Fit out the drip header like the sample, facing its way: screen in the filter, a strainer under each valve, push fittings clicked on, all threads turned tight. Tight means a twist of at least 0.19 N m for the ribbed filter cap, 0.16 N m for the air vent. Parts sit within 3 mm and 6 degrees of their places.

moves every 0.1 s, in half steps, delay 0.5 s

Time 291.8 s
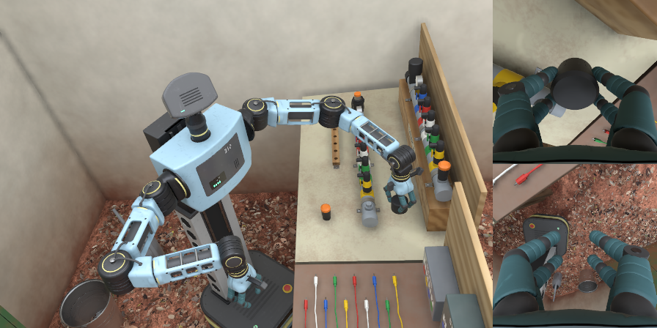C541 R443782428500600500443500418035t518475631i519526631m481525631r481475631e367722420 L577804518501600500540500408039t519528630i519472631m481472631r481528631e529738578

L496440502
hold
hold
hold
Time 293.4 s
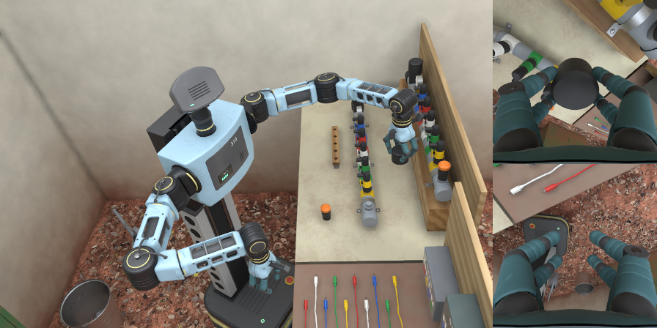C541 R462782440500600500454500411035t518475631i519526631m481525631r481475631e384722422 L584768547500600500551500414039t519528630i519472631m481472631r481528631e530726597

B497521542
B499513527
hold
hold
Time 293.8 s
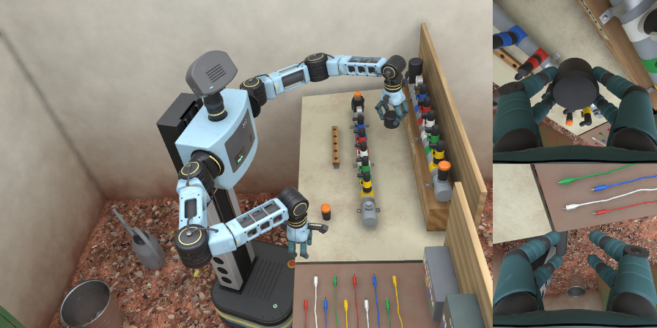C541 R490782467500600500473500404035t518475631i519526631m481525631r481475631e417722433 L587769597500600500567500426039t519528630i519472631m481472631r481528631e524726634

hold
hold
hold
L499500506
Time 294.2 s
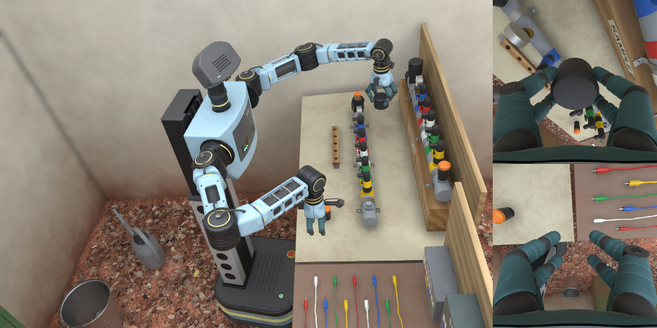C541 R503782484500600500484500401035t518475631i519526631m481525631r481475631e436722443 L584769624500600499575500434039t519528630i519472631m481472631r481528631e516726656

hold
hold
hold
hold
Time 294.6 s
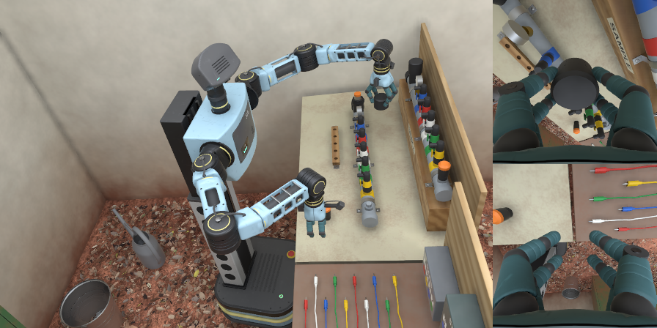C541 R502782482500600500484500401035t518475631i519526631m481525631r481475631e437722443 L584768622500600500575500434039t519528630i519472631m481472631r481528631e516726656

hold
hold
R504498515499474492500
R511498531496444485500
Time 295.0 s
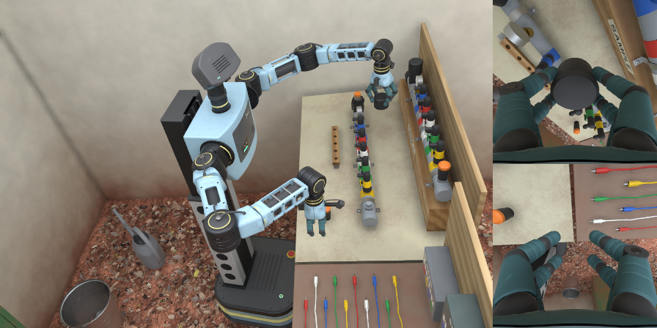C541 R502782483500600500484500401035t518475631i519526631m481525631r481475631e437722443 L584768622500600500575500434039t519528630i519472631m481472631r481528631e516726656

R524496559490414477500
R537494582487394472500
R547494604481384472500e574490524
R554494618477380471500e587486531
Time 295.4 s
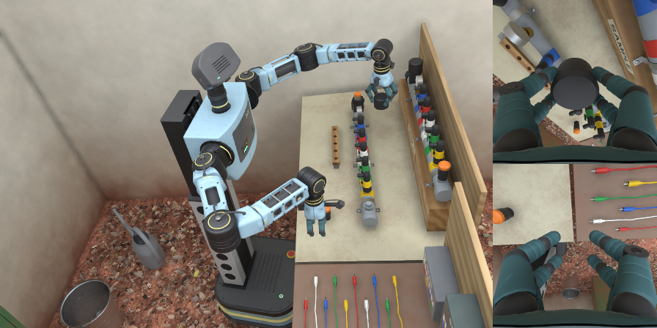C541 R502782483500600500484500401035t518475631i519526631m481525631r481475631e437722443 L584768622500600500575500434039t519528630i519472631m481472631r481528631e516725656

R557496627471380471500e602484545
R558498631465382470500e608482558
R560498633461384472500
R560500633457386473500
